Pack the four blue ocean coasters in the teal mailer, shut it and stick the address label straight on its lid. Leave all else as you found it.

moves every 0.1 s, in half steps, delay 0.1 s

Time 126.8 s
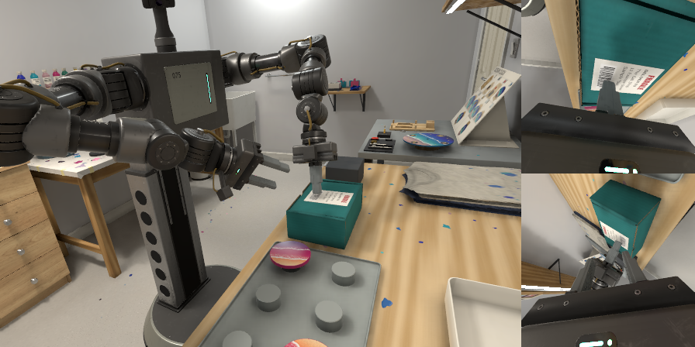C522 R508570416584547528446579529050e404516357 L531592433497591459587482454000e546506517

hold
hold
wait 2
L498498501
L498486501501500502540
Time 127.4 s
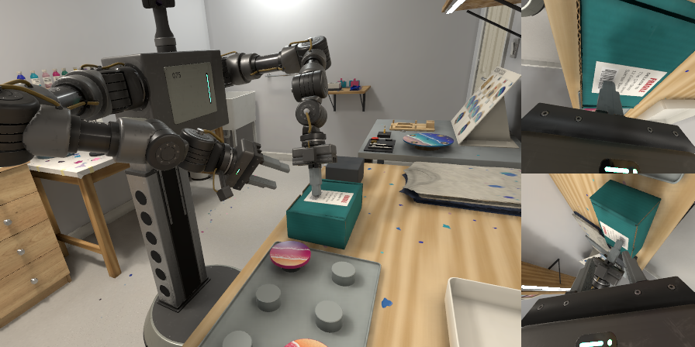C522 R508570416584547528446579529050e404516357 L531592433497591459587482455000e546506518

L501460504501502502540
L505438511501502502540
L514426534500500500540e509438538
L523430557500500500531e519444558
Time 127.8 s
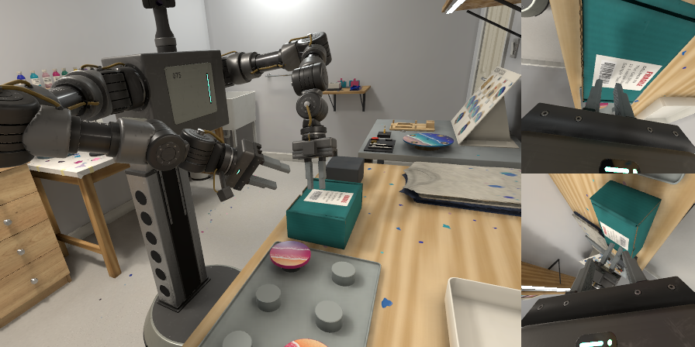C522 R508570416584547528446579529050e404516357 L531584434496591460587483454036e546499521

L530432571e524448576
L533440575e523454582
L532446570e517462573
L525454560
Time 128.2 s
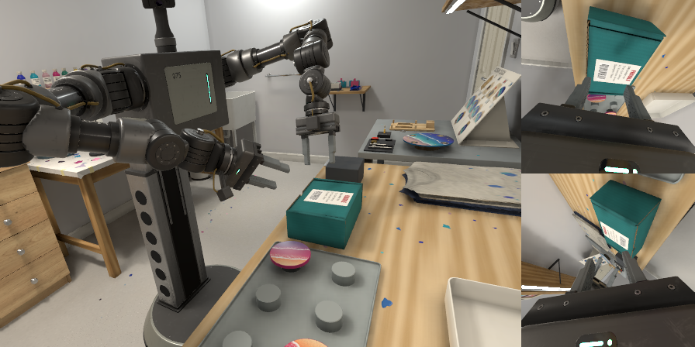C522 R508570416584547528446579529050e404516357 L536573446497591459587483454060e550491532

L517466545
L509480528
L506490513
R500500500
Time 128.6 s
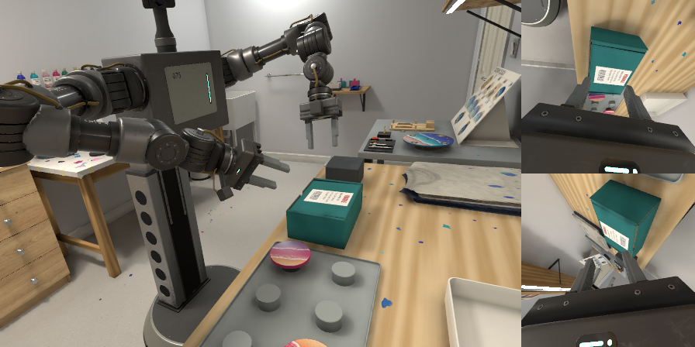C522 R508570416584547528446579529050e404516357 L540566456496591459587483454060e552486544

hold
hold
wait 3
L500502503
hold
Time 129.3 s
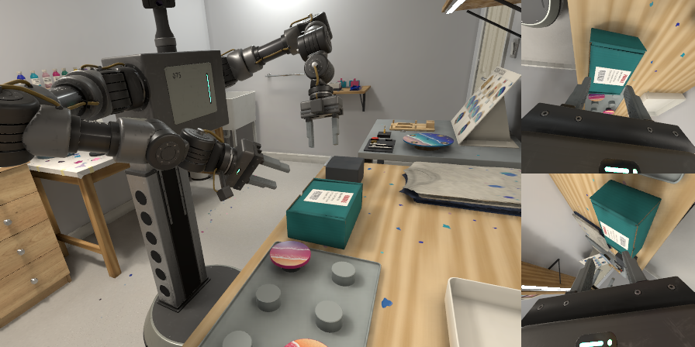C522 R508570416584547528446579529050e404516357 L540565456496591460587483454060e552486544

hold
hold
hold
hold
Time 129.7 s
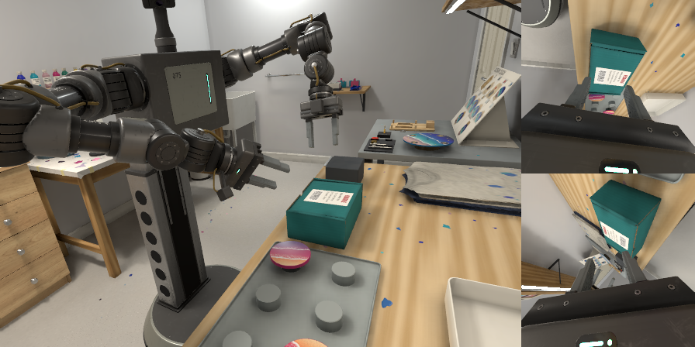C522 R508570416584547528446579529050e404516357 L540566456496591460587483454060e552487544

hold
hold
hold
hold
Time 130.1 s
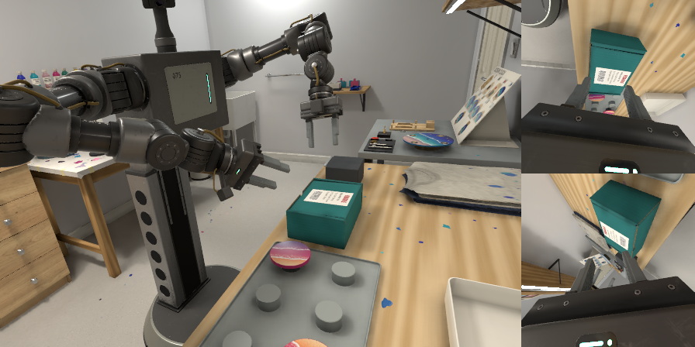C522 R508570416584547528446579529050e404516357 L540566456496591460587483454060e552487544

hold
hold
hold
hold
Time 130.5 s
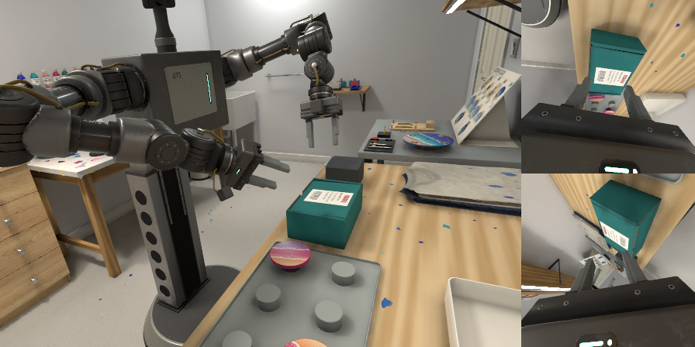C522 R508570416584547528446579529050e404516357 L540566456496591460587483454060e552487544

done
